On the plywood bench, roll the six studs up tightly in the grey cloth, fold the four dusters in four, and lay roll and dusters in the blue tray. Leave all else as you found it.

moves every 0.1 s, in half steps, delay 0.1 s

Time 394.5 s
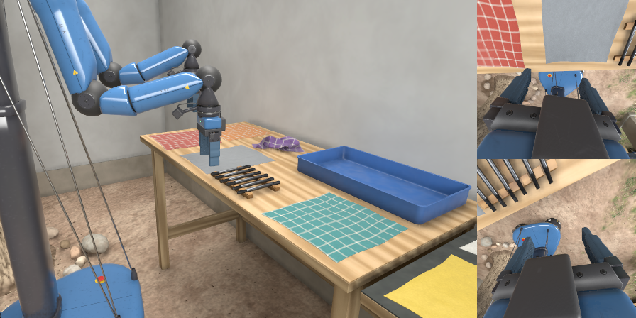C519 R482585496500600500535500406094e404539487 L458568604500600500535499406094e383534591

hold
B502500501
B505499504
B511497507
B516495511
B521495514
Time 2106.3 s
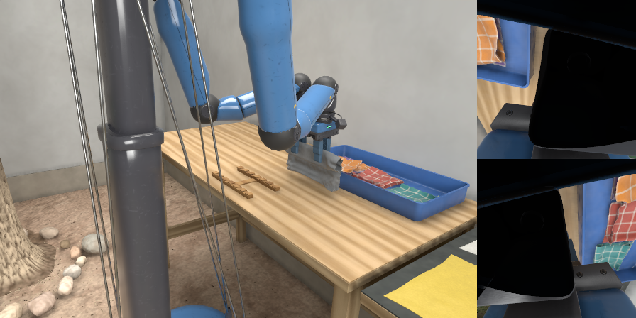C519 R573593521505600503583494555021e528551453 L557593544505600503417506444021e479552524

R529500496498502501500 L529500496498500501500
R528500499499500503500 L528500499497500503500
R529500501499500503500 L529500501
R528500503498502501500 L528498505499502503500
R523498507498502501500 L523498507
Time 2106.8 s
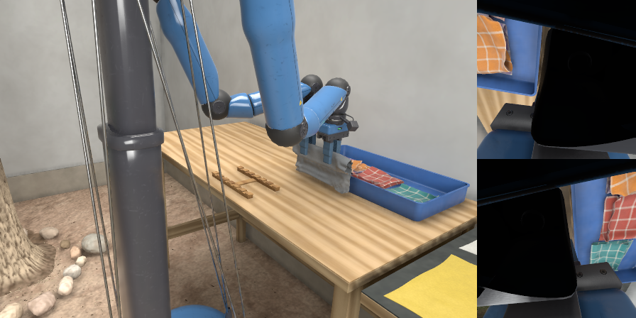C519 R581594521502600502584497555021e533549456 L566594544503600502417503445021e487549525

R520498511497500503500 L520498511498500501500
R521498513 L519498514497500503500
R521498513499500503500 L519498514497500503500
R521498513497502503500 L521498513
R521498513 L522498515499500503500
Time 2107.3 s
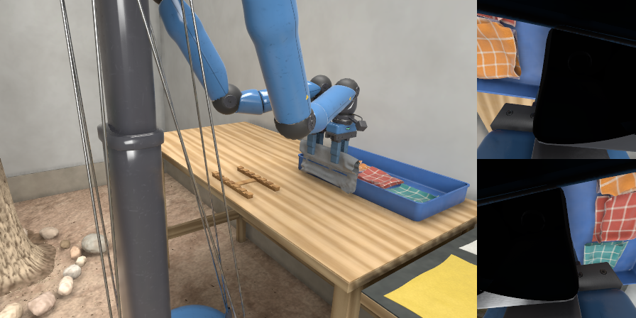C519 R587595524499600500584500555021e538546461 L572595547500600499416499445021e495545528

R521498513498500501500 L519498514
R518498512499500503500 L518498512499500503500
R516498511499500503500 L516498511
R515500509 L515500509498500501500
R515502509498500501500 L513502510498500501500
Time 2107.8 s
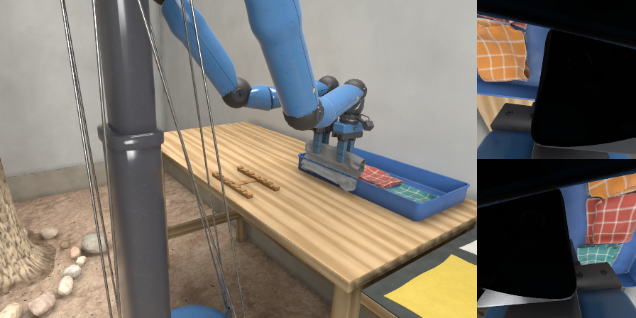C519 R593596527497600498584504554021e544541467 L578596550497600498416497445021e502540531

R512504508 L512502508
R511504506 L512504508
R509506505 L509506505499500503500
R506506504498500501500 L506504504
R503506503 L503506503
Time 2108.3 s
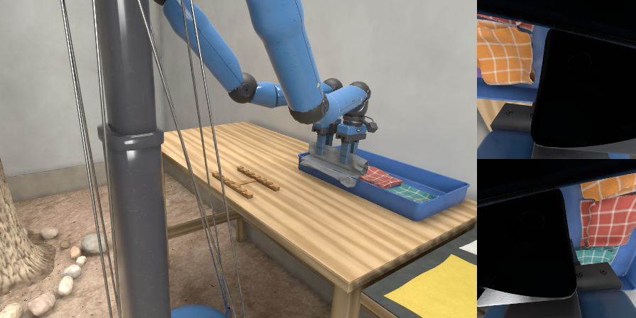C519 R596598530496600497584505554021e547538470 L581598553496600497416495445021e507536533

R503508503500500500500 L502508504
R503508503 L502508504
R503510501 L503510501
R502510499 L502510499
R500510500 L500510500
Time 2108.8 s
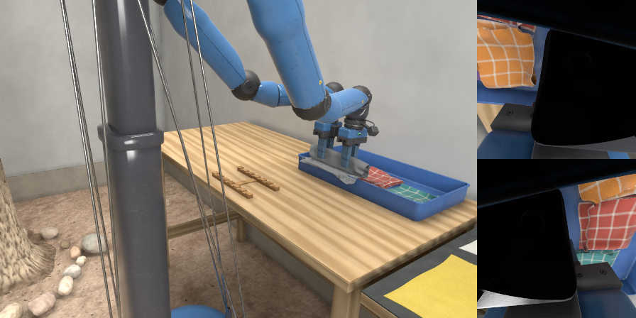C519 R598602531495600497584506554021e549537471 L583602554495600497417494445021e509534534

R501510502 L501510502
R503510501 L501510502
R503510501 L503510501
R503510501 L503510503
R503508501 L503508503
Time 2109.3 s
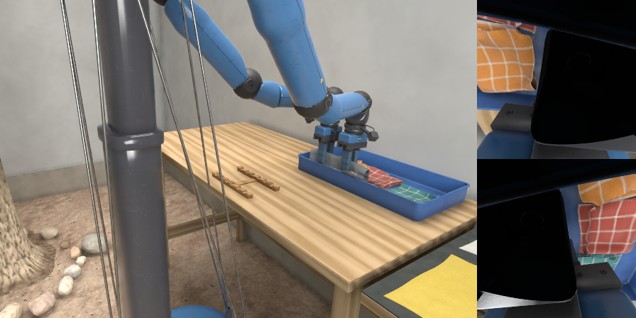C519 R598606531495600497584506554021e550535472 L583606554495600497417494445021e510533534

R503506501 L503506501
R503506501 L503506501
R503506503 L503506503
R503504503502500499500 L503504503501500497500
R503504503 L503504503
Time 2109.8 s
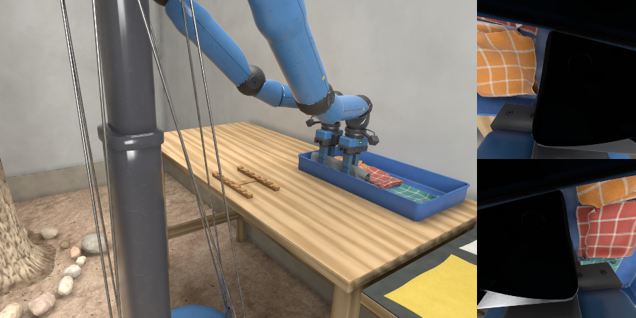C519 R599609532495600497584506554021e551534474 L584609555495600497417494445021e513531535

R503504503 L503504503
R503502503501500497500 L503502503502500499500
R503502501 L503500501
R502500499 L502500499501500497500
hold
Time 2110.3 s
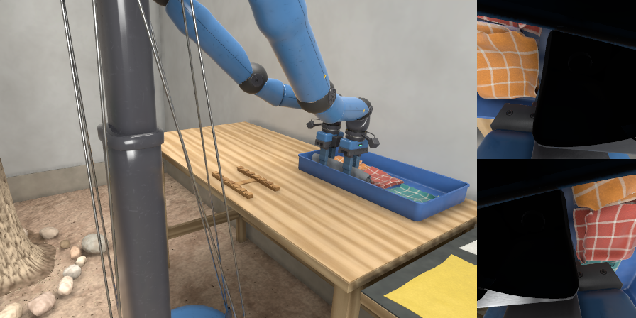C519 R601611533497600498584504555021e552532475 L586611556497600498417496445021e514529535

hold
hold
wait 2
R497494499
hold
hold
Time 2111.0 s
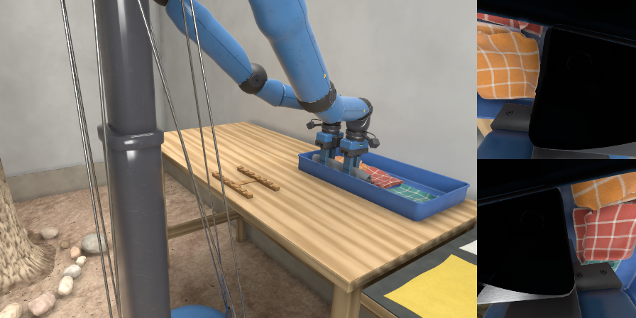C519 R601611533497600498584504554021e552532475 L586612556497600498416497445021e514530535

hold
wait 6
R500496500 L501496502
R501496502
R503496501 L503496503
R503496503
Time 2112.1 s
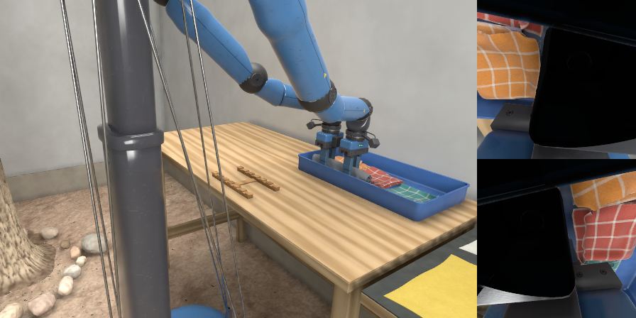C519 R601611533497600498584504554021e553532475 L586612556497600498416497445021e514529536

L503496501
R501498502 L503498501
L503498501
R500498500
R500498500 L500498500500500500500
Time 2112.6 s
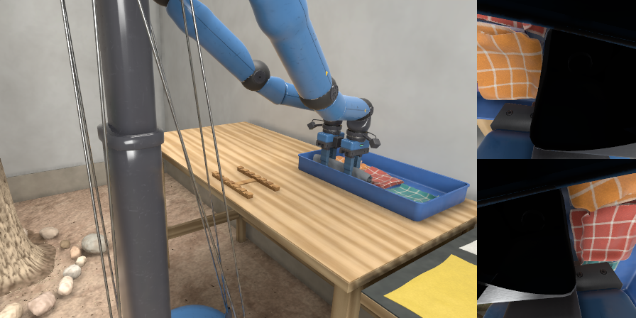C519 R602612534497600498584504554021e554531476 L587612557497600498416497445021e516527536

R500498500 L500500500
R500498500
R499498498 L499498498
hold
hold
L500496500
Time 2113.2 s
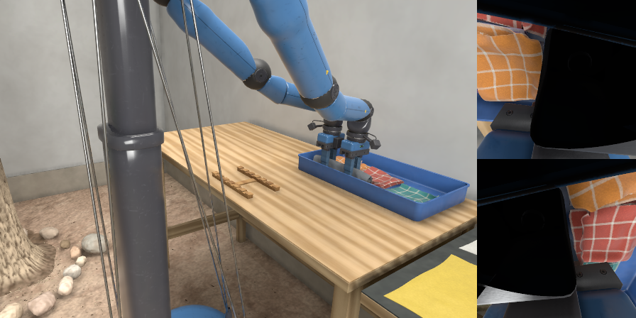C519 R602613534497600498584504554021e554530477 L587613557497600498416496445021e517526536

hold
hold
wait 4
R498498501 L500498500
hold
R500498500 L500498500
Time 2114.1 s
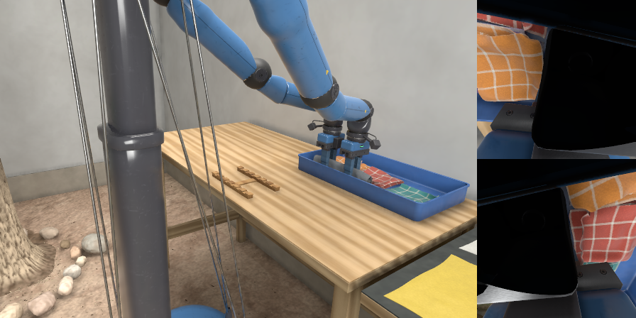C519 R602613534497600498584504554021e554530477 L587613557497600498416496445021e517526537

R499498498 L499498498
L499498498
R497498499
hold
hold
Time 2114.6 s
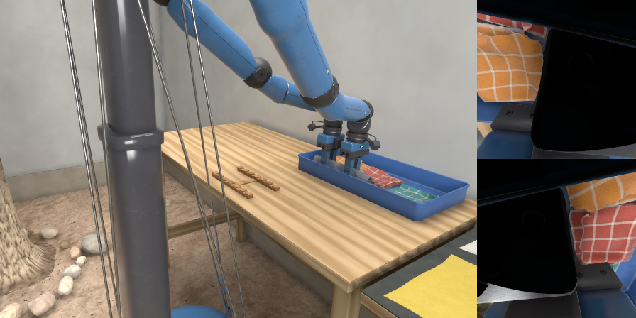C519 R602613534497600498584504554021e555529477 L587613557497600498416496445021e518525537

hold
L499498498
R499500498 L499500498
R499502498 L500502500
R497502499
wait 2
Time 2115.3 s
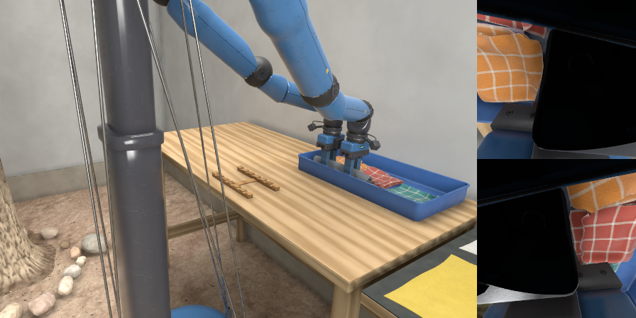C519 R602613534497600498584503554021e555529477 L587614557497600498416497445021e518524537

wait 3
R500502500 L500502500
hold
R499502498500500500506
hold
hold
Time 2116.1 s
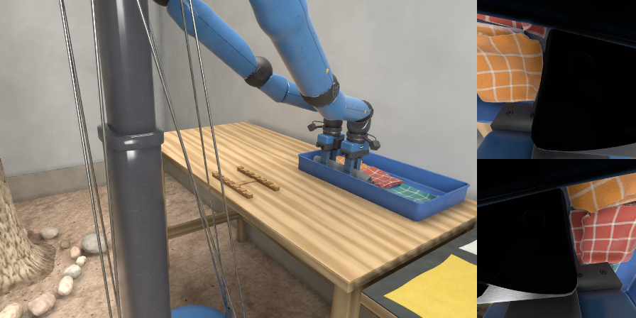C519 R602613534497600498584504554021e555529477 L587614557497600498416496445021e518524537

R500500500 L500500500
R500500500500500500510 L500500500500500500510
R500502500 L500502500
R500500500
L500498500500500500493
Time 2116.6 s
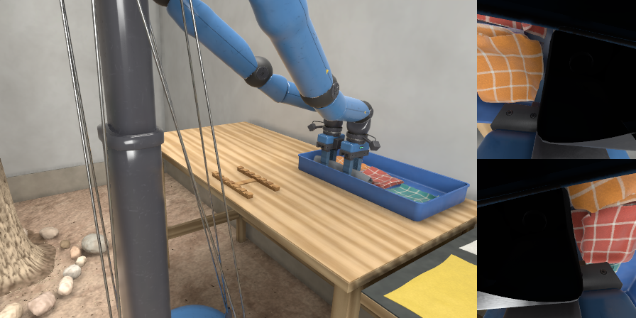C519 R602614534497600498584503554031e555529477 L588614557497600498416496446022e518524537

R500496500500500500493 L500496500500500500493
hold
hold
L500498500500500500493
R500498500500500500493 L500498500
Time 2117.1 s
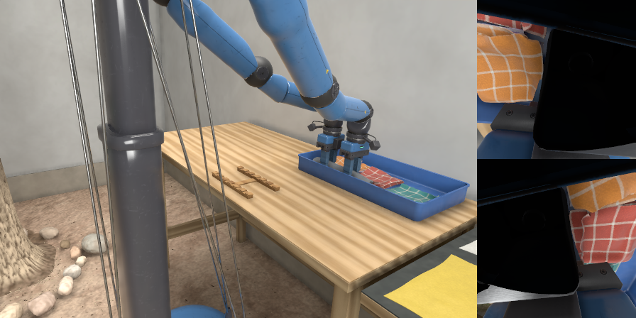C519 R602613534497600498584503554026e555529477 L587614557497600498416496446026e518524537

hold
hold
R497500499
R497500499500500500509 L497500499500500500509
hold
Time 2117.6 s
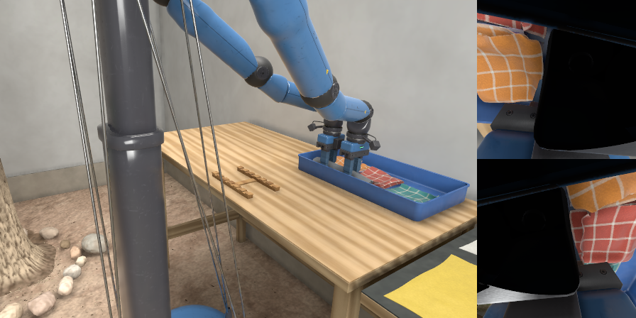C519 R602613534497600498584503554026e555529477 L587614557497600498416496446026e518524537

R497500499 L497500497
R497502497
R497502497500498500510 L497502499500500500510
R497504499 L497504499
R500500500500500500493 L497500499500500500493
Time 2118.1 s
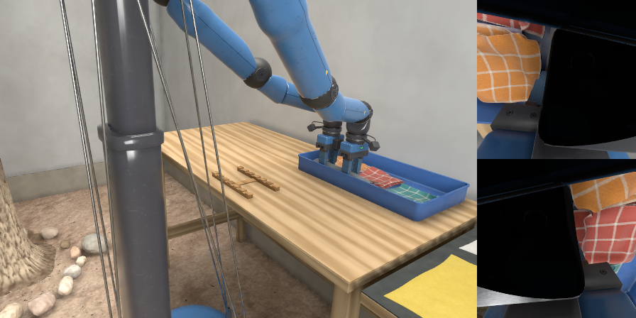C519 R602614533497600498584504555037e554530477 L587614557497600498416496446036e518525537

R499498498 L499498498
R497498499 L499500498
R497500499 L497500499500500500504
R497504499499500503503 L497500499500500500510
L497504499
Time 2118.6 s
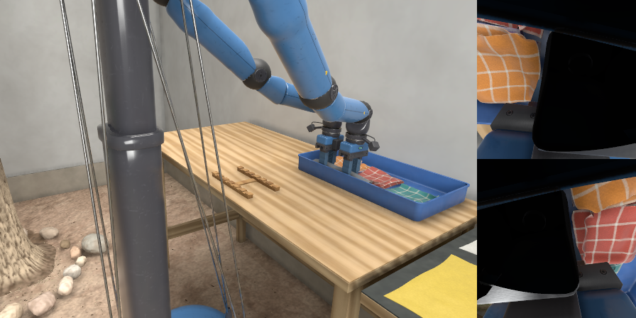C519 R601614533497600498584504555030e554530476 L586614556497600498416496446031e517526536

R499500498500500500506 L497504499
L499498498501500502493
R497500499 L498500496
R497500499 L499502498500500500495
R497502499500500500503 L497502499498500501505
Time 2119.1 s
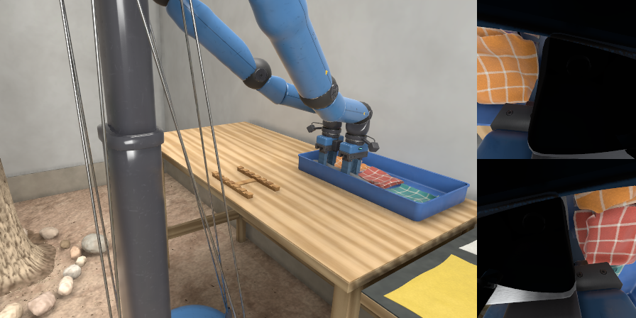C519 R601615533496600498584505555036e554530477 L586615556496600498416496446034e517526536

L497502499
R497500499 L497502499
L497502499
R497502497500500500504 L497500499
L497500499500500500503
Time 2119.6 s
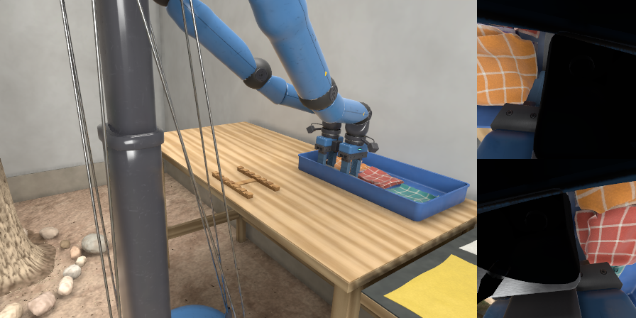C519 R600615533496600498584504555043e553531476 L586616556496600497416495446039e517526536

L497500499
R497500499498500501500 L497500499
R497502499 L497502499500500500503
R497502499500500500503 L497502499
R497502497
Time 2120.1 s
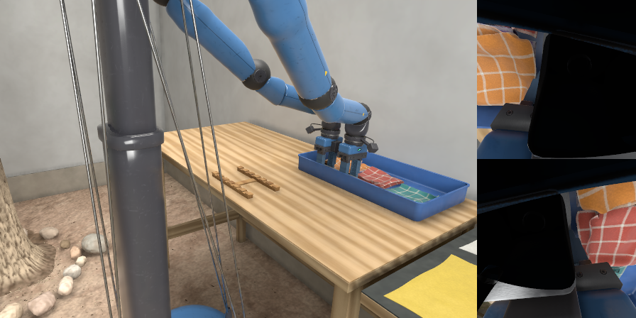C519 R600615532496600497584505555046e553531476 L585616555496600497416495446045e517527536

L497500497
hold
R499500498
hold
hold
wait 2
